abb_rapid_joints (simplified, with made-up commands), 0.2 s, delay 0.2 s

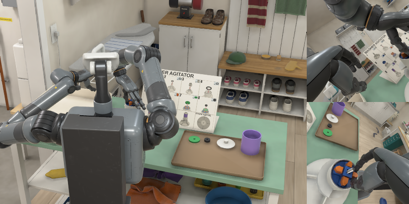R joints 133 16 -128 70 154 -96 172, 545 -23 230, 4 11 -99, -59 -80 -11, 63, tips 19 32 123, 26 69 123, 6 153 101, -22 144 97. L joints 25 59 -14 126 57 -44 16, 604 143 285, 46 -36 -81, -64 50 -58, 36, tips 17 -20 123, 26 -73 124, 6 -73 124, -15 -73 121. Torso joints 611. Base. Camera -1220 -272 1161, 88 7 -46, 8 -100 1
T_ROB_R: MoveAbsJ [132.6,16.0,-128.2,70.3,154.4,-95.7,172.1], v10, fine, tool0;
T_ROB_R: g_MoveTo 62.5;
T_ROB_R: Set_thumb [18.6,31.9,123.5];
T_ROB_R: Set_index [25.5,68.6,123.3];
T_ROB_R: Set_middle [5.6,153.1,101.5];
T_ROB_R: Set_ring [-21.9,144.2,97.3];
T_ROB_L: MoveAbsJ [24.6,59.2,-14.4,126.5,56.7,-43.6,16.4], v10, fine, tool0;
T_ROB_L: g_MoveTo 35.8;
T_ROB_L: Set_thumb [17.0,-20.3,123.3];
T_ROB_L: Set_index [25.9,-72.6,124.4];
T_ROB_L: Set_middle [5.6,-72.7,124.2];
T_ROB_L: Set_ring [-14.9,-73.3,121.1];
Set_torso [611.3];
Set_base [0.0,0.0,0.0];

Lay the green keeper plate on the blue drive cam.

T_ROB_R: MoveAbsJ [133.0,16.3,-127.9,70.0,154.4,-96.5,172.1], v10, fine, tool0;
T_ROB_R: g_MoveTo 62.9;
T_ROB_R: Set_thumb [18.6,31.4,123.8];
T_ROB_R: Set_index [25.5,69.2,125.1];
T_ROB_R: Set_ring [-22.2,144.2,97.3];
T_ROB_L: MoveAbsJ [24.5,59.2,-14.4,126.5,56.7,-43.6,16.4], v10, fine, tool0;
T_ROB_L: Set_thumb [17.1,-20.3,123.3];
T_ROB_L: Set_index [25.8,-72.6,124.4];
T_ROB_L: Set_ring [-15.4,-72.8,121.1];
